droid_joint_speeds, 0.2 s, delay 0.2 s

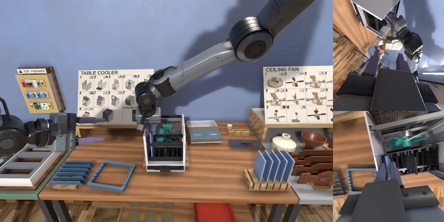R joints 34 -9 -61 39 -12 -65 104, 513 20 178, 28 -20 -94, -58 -82 0, 14. L joints 16 54 -45 77 -49 41 114, 404 246 323, 14 -92 -35, 33 -29 90, 44. Torso joints 772. Base. Camera -100 330 608, 76 -48 -44, -55 -83 -3

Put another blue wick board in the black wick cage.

[-0.14, 0.21, 0.06, 0.67, -0.09, -0.42, 0.05, 0.84, 0.00, 0.00, 0.00, 0.00, 0.00, 0.00, 0.00, 0.53, 0.000, 0.000, 0.000, 0.00]
